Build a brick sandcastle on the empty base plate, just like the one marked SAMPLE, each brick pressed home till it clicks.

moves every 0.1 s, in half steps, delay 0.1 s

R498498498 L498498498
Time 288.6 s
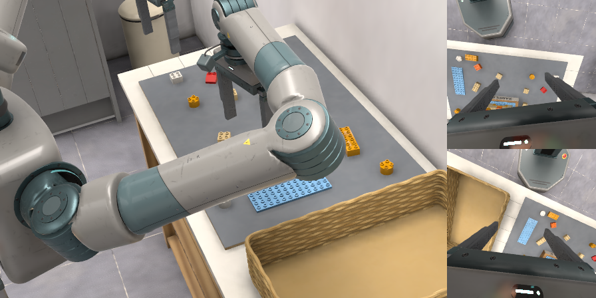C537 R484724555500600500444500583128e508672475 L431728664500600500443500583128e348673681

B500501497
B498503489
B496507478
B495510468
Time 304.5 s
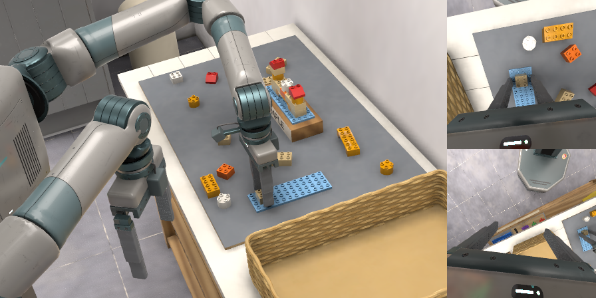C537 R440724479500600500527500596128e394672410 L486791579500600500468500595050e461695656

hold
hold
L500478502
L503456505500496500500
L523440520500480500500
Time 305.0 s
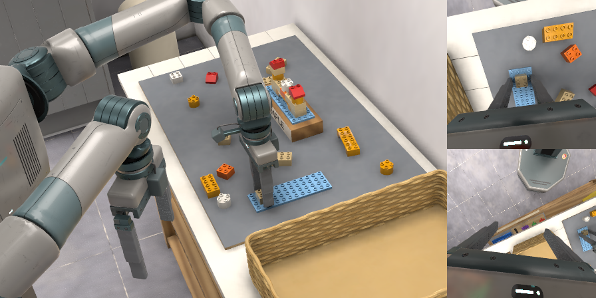C537 R441724479500600500527500596128e394672410 L486790579500600500468500595050e460694656

L546438540500460500500
L573450562500440500500
L592462580500428500500e484486524
L603474590500422500500
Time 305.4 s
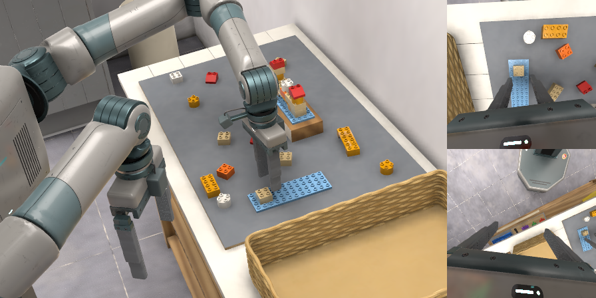C537 R440724479500600500527500596128e394672410 L494781585500600500448500586050e458692660

L608482594500420500500
L610488595500418498500
L612492595500418498500
L612496595502418498500
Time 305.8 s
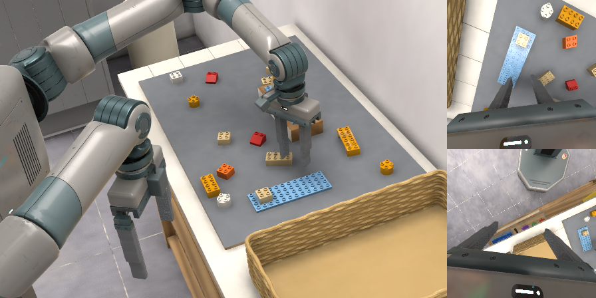C537 R440724479500600500527500596128e394672410 L511778600499600499417500556050e456692662

L612500595502418498500e516510474
L609506592502420498500
L603512588500424498500
L591520577500432498500
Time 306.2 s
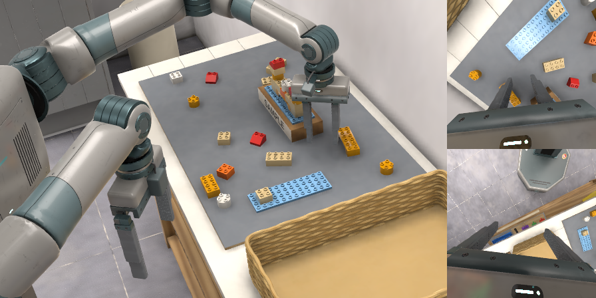C537 R441724479500600500527500596128e394672410 L529779614499600500401499515050e459694659

L573528562502444498500
L550532542502464498500
L529532523
L513522510
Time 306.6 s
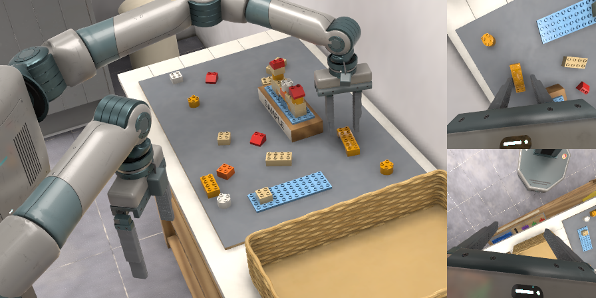C537 R441724479500600500527500596128e394672410 L540783624499600500401499486050e462699653

hold
hold
L498500500500500498500
hold
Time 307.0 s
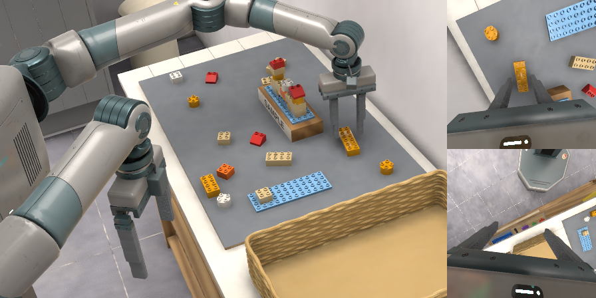C537 R440724479500600500527500596128e394671410 L541786625499600500401499485050e463700653

hold
L496506499
L496516497
L496526497
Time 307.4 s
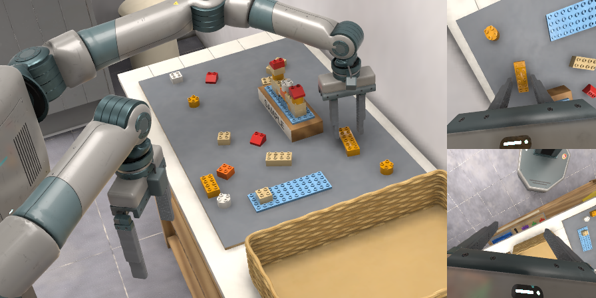C537 R440724479500600500527500596128e394672410 L541786625500600500401500485050e463701653

L498530498
L498526500
L498520500
hold
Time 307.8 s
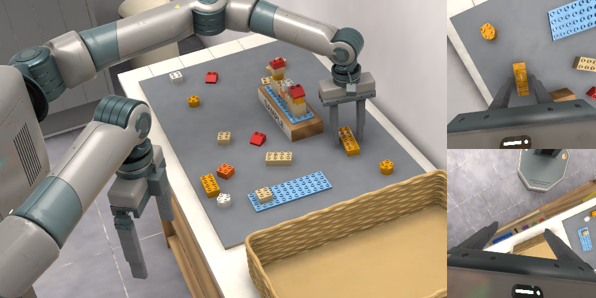C537 R441724479500600500527500596128e394672410 L541791625500600500401500485050e463703652

hold
hold
L498498498500498498460
L498498498500500498460
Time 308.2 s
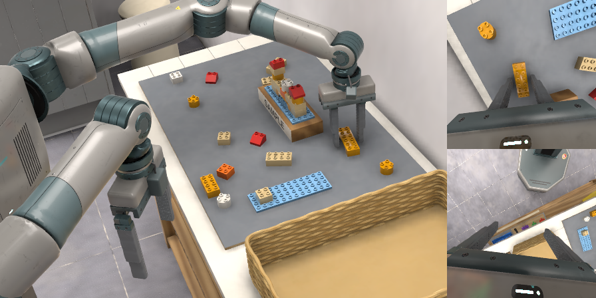C537 R440724479500600500527500596128e394672410 L541792625500600500401500485049e463704653

L498498500500500500464
L498498500500500500500
hold
hold
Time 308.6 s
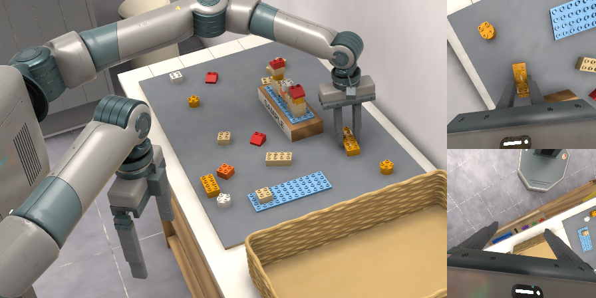C537 R440724479500600500527500596128e394672410 L541792625500600500401500484030e463704653

L494480497500502500500e503486492
L487464490500508500500
L471454469500530500500
L447458449500554500500
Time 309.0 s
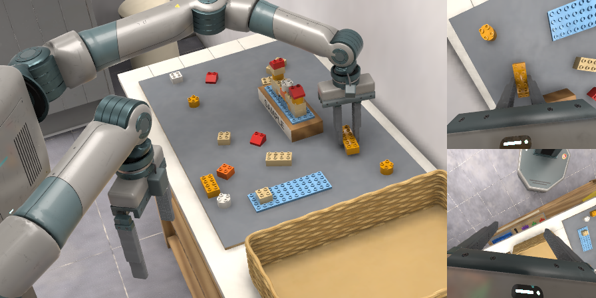C537 R441724479500600500527500596128e394672410 L540789623500600500401500489030e462700653

L430466430500572500500
L420474420500582500500
L414480415500588502500e490482515
L413484413500590502500e495482505
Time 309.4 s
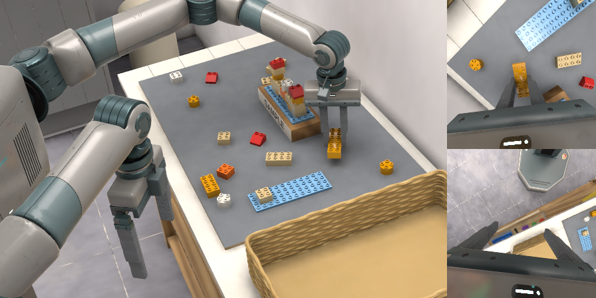C537 R440724479500600500527500596128e394672410 L529784612501600500404501530030e459697658

L411488413500590502500e498482500
L411490413500590502500
L413490413500590502500
L414494415500588502500
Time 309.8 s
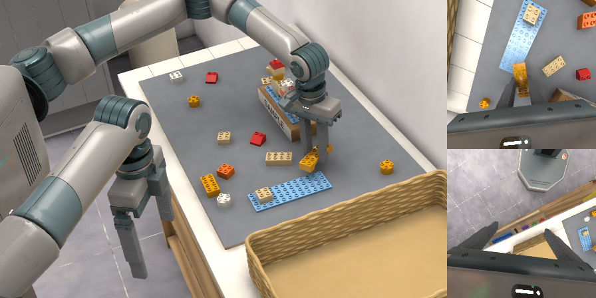C537 R440724479500600500527500596128e394672410 L516783598500600500430500571030e459694659

L420498420500582502500
L428504430500572502500
L444514446500550502500
L461526463e511508482
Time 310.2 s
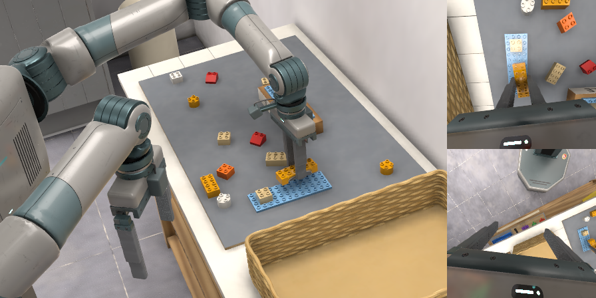C537 R440724479500600500527500596128e394672410 L504784587500600500464499593030e460694656

L479530480
L489530490
L495520495
hold
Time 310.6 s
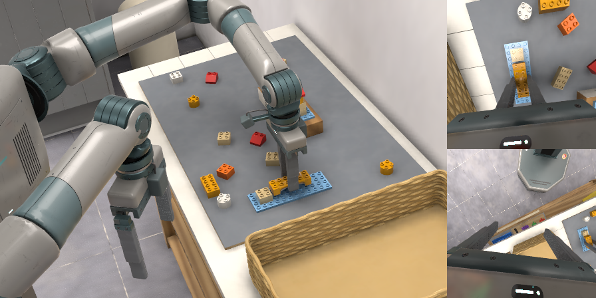C537 R441724479500600500527500596128e394671410 L502788585499600500468499595030e461696655

hold
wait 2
L496498499498500498500
L494498499
L494500499
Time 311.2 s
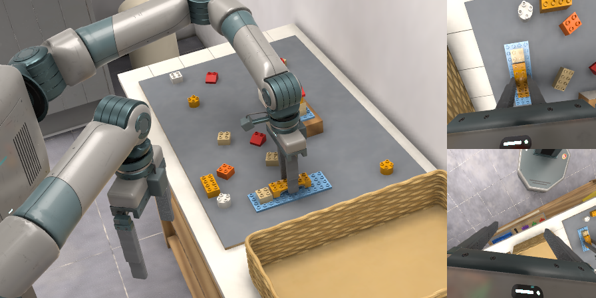C537 R440724479500600500527500596128e394671410 L502789584500600500468500595030e461696655

L496502499
hold
L498504500
L498508500
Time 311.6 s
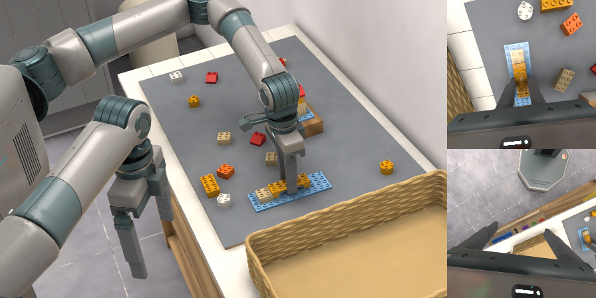C537 R440724479500600500527500596128e394671410 L501789584500600500468500595030e461696655

L498512500
L498518500
L498524500
L498524500
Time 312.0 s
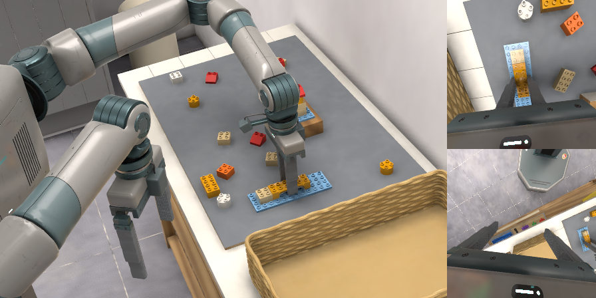C537 R440724479500600500527500596128e394671410 L501791584500600500468501595030e461697655

hold
hold
hold
L498512500
L498504500
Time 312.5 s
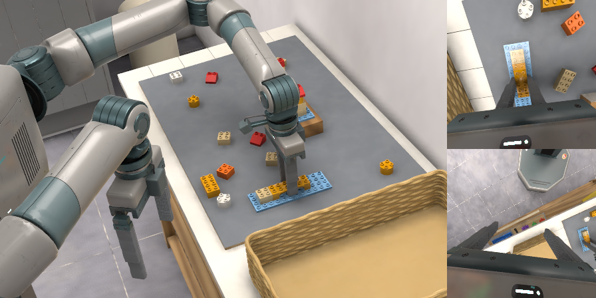C537 R440724479500600500527500596128e394672410 L501791584500600500468500595030e461697655

L498498500
L498494500
L496492499
hold
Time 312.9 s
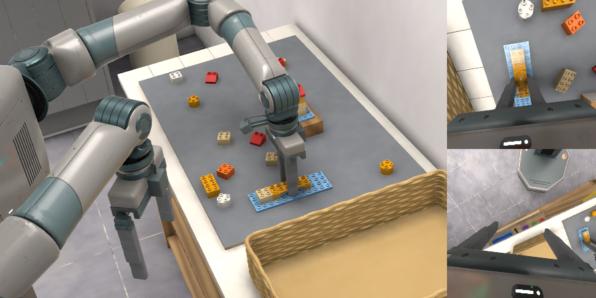C537 R441724479500600500527500596128e394672410 L502791584500600500468500595030e461697655

hold
hold
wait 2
L500502500
L498504500500500500520
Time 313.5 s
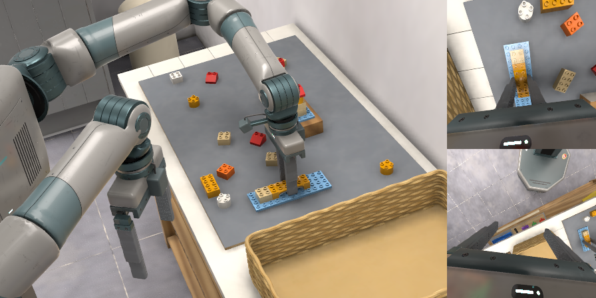C537 R441724479500600500527500596128e394671410 L501790584500600500468500595030e461697655

hold
L498502500
hold
hold
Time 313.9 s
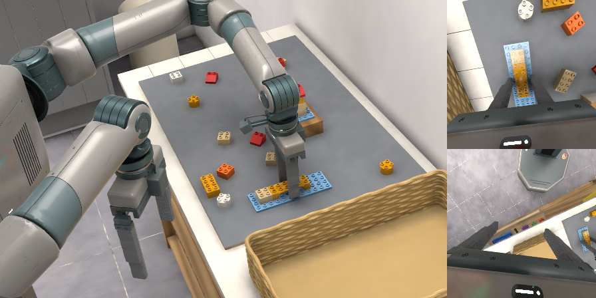C537 R440724479500600500527500596128e394671410 L501791584500600500468500595050e461697655

hold
L498474502
L493450505e496472501
L478422521500502500500
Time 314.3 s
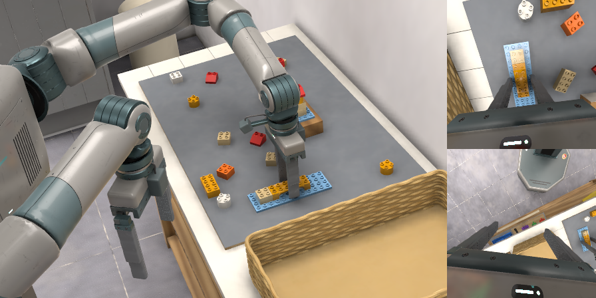C537 R441724479500600500527500596128e394671410 L501788584500600499468501595050e461696656

L459410542500504500500
L438414571
L425426591500506500500
L418444608
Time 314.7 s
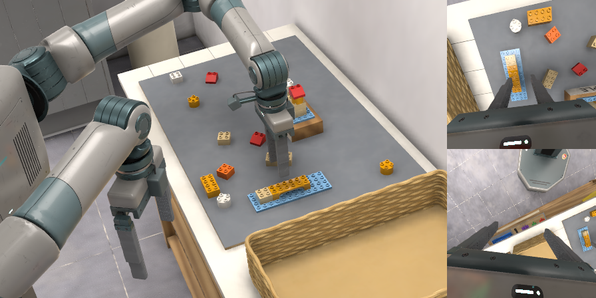C537 R440724479500600500527500596128e394671410 L494775593500600499470501595050e453690667

L416458618502506500500
L419468625502506502500e402510608
L424474630502506502500
L434478635502506502500
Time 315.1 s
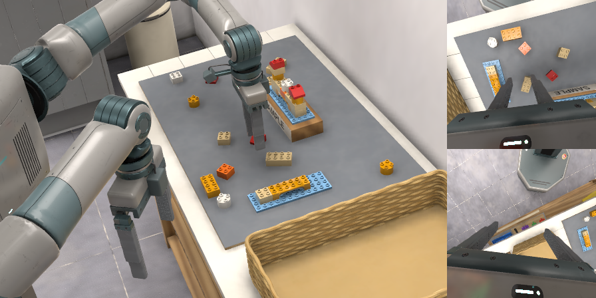C537 R440724479500600500527500596128e394672410 L482769612501600499473501596050e438691685

L443480641
L454480645502506500500
L466480646
L478480648502506500500
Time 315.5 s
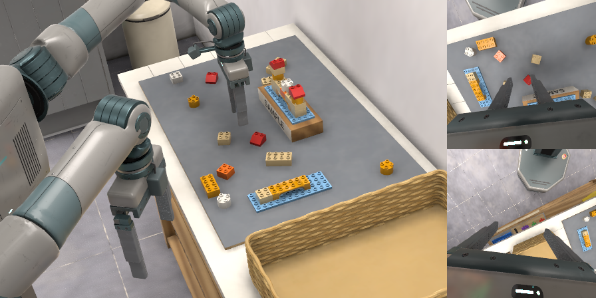C537 R440724479500600500527500596128e394672410 L474766634501600499476501597050e419699699

L490480650
L504480651502506500500
L515480648
L527480646502506500500
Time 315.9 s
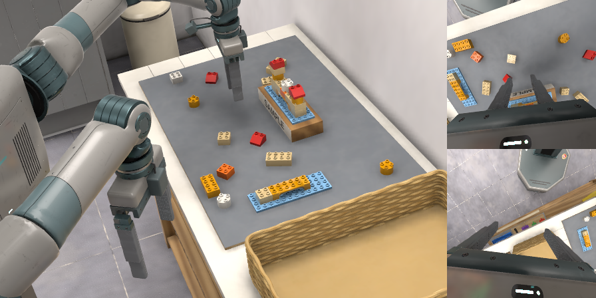C537 R440724479500600500527500596128e394672410 L474763657501600499479501598050e405706706

L537482646502506500500
L548488643502506500500
L557498639
L564516632502504500500
